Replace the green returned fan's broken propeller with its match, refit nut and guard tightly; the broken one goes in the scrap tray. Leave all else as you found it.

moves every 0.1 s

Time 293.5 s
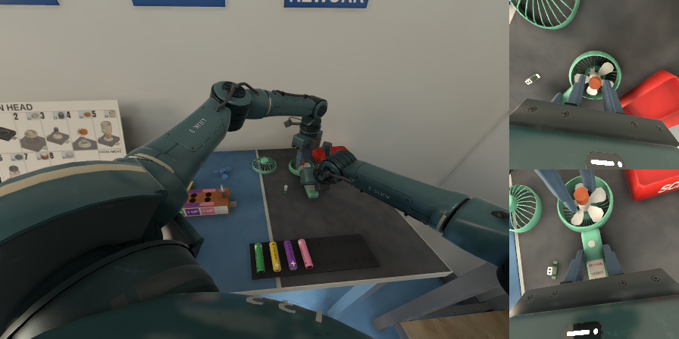C539 R549607361497582557600500506033e578547262 L546600383500600500584500554031e485532343 E542539

L500501501500557500500
L500501501499558500500
L500502500499557501500e500504500
L500501501500557500500
L501501500500557500500e500499500
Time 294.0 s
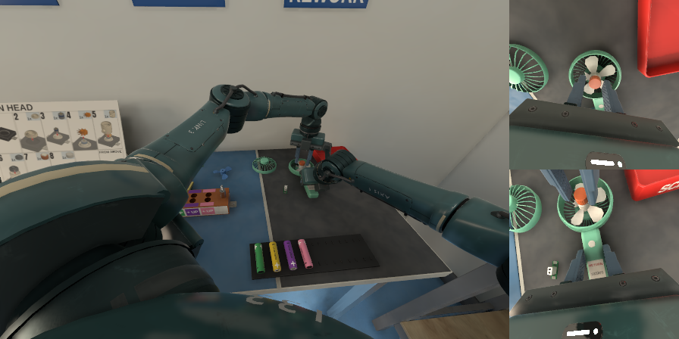C539 R549608361497582557600500506033e578547262 L546600384500600500589500455031e484533343 E542539

L500501501499557500500
L501500500499557500500
L499501501499557500500
L500501501499557500500e501502500
L500501501500557500500
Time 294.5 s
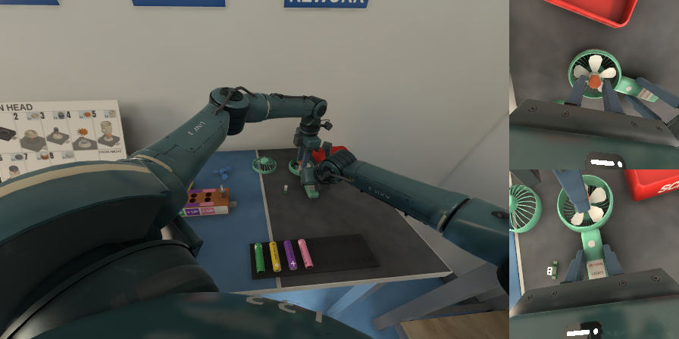C539 R549607361497582557600500506033e578547262 L546600384500600500518500402031e484535343 E542539

L500501500500557500500
L499501500500557500500
L500501501499558500500e501502500
L501501501499557500500
L501500501500557500500
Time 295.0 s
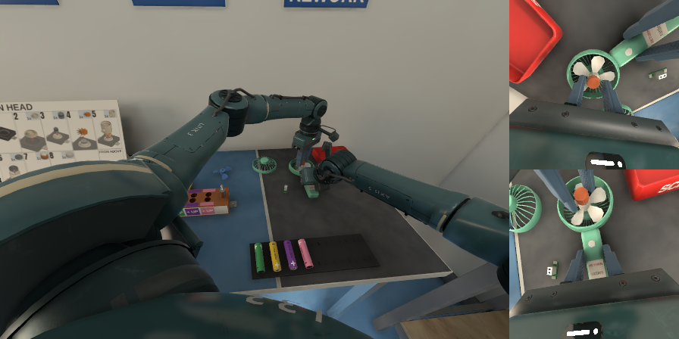C539 R549607361497582557600500506033e578547262 L546600383500600500419500441031e484536343 E542539

L500501500500557500500e498499500
L500501500500557500500
L501500500499557500500
L500501501499557500500
L500501501499553500500
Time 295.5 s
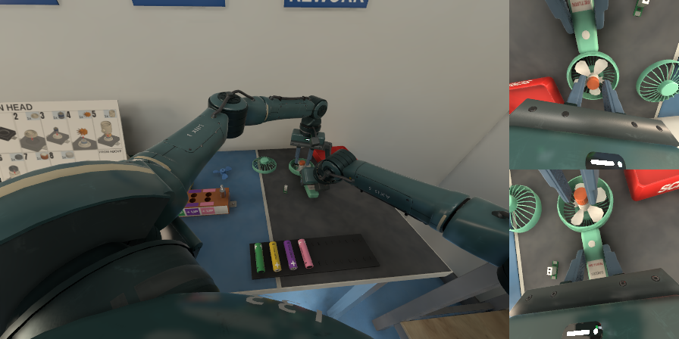C539 R549607361497582557600500506033e578547262 L546600383500600500408500538031e483537344 E542539

L500501501500535500500e500499500
hold
hold
L500501500500500500469
hold
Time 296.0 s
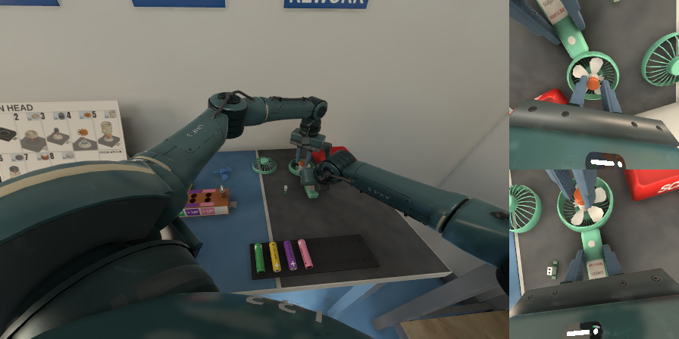C539 R549608361497582557600500506033e578547262 L546600383500600500418500557022e483537344 E542539

L500501501
hold
L499501502500496500500
L499501502500478500500
L499501502500459500500
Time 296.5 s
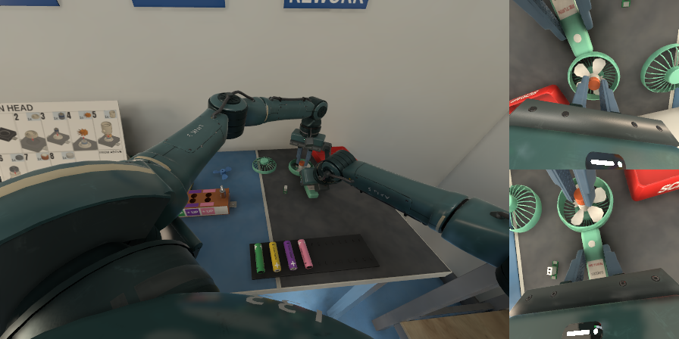C539 R549608361497582557600500507033e578547262 L546600383500600500408500540021e483538344 E542539

L499501502500448500500e502497500
L499501502501445500500
L498501502501445501500
L498501502500445501500
L498501502500445501500e501497499
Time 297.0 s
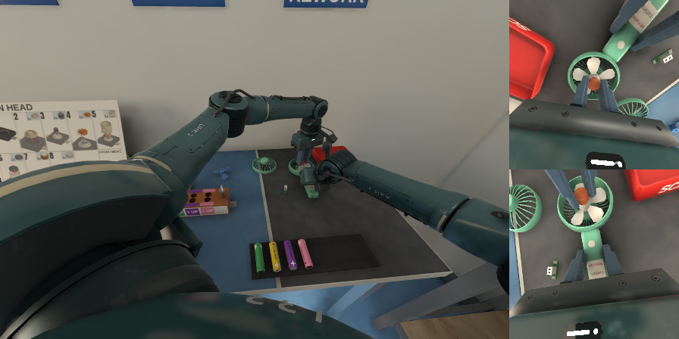C539 R549607361496582558600500507033e578547262 L546600383500600500410500456021e483537343 E542539

L498501502501445501500
L497501502501445501500
L498501501501445501500e500497499
L498501501500444500500
L498501501500444500500
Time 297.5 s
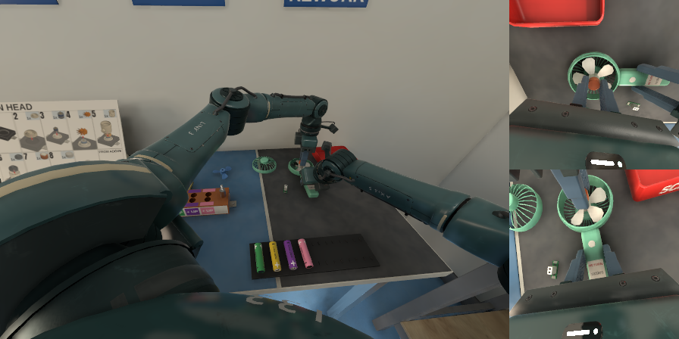C539 R548607361496582558600499508033e578547262 L546600383501600500496500400021e484535343 E542539

L498501500501445501500e500497500
L498501500501445501500
L498501500500445501500e500496499
L499500499500446501500
L499500499500445501500
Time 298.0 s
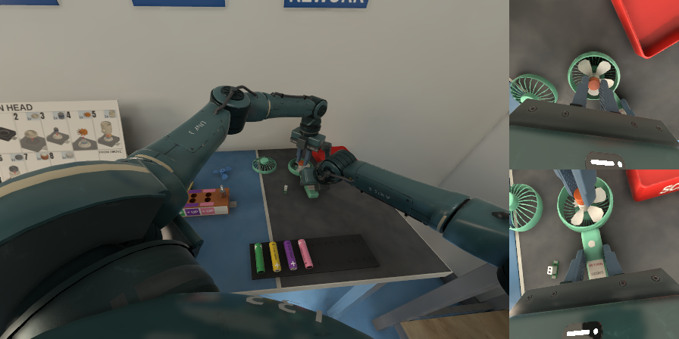C539 R548608361496582557600500508033e578547262 L546600384500600500580500440021e484534343 E542539

L499500499500445501500e500495498
L499500499500445501500
L500500499500445501500
L500500498501446501500e501495499
L500500498501449501500
